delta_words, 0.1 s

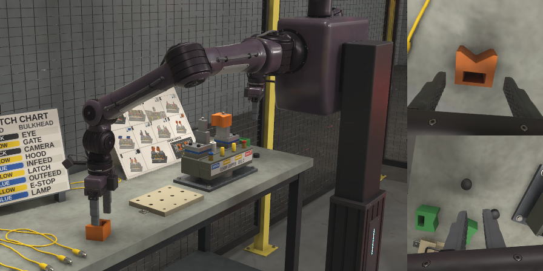R 210 496 2194, -1 100 0, -23 0 -97, 20. L -268 605 1441, 0 100 0, 20 0 98, 76. Base. Camera 657, 0 25 97, 100 -1 0

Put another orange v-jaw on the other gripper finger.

R right 0 L down 20 near 1 cw 1 B500500500
